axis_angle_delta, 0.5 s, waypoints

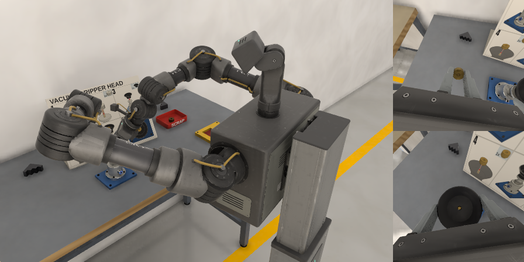R 621 127 154, 53 38 -76, 58 -82 0, 91. L 645 329 220, 64 8 -76, -10 -98 -18, 22. Base. Camera -357 896 968, 51 -68 -53, -80 -60 0

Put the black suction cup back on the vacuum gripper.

right position: 0.0 -0.1 -0.2; gripper: 8.1
left position: 0.0 0.0 0.0; gripper: 1.3
base: 0.0 0.0 0.0
